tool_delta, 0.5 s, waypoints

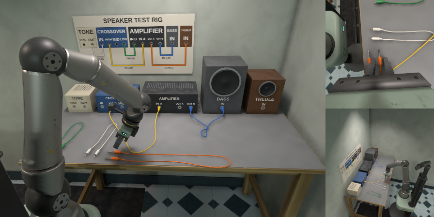R -203 574 730, -50 86 5, 11 0 99, 23. Base. Camera 1431, -1 49 87, 100 3 0

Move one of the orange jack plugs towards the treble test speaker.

R480500535501500498500 B500500500
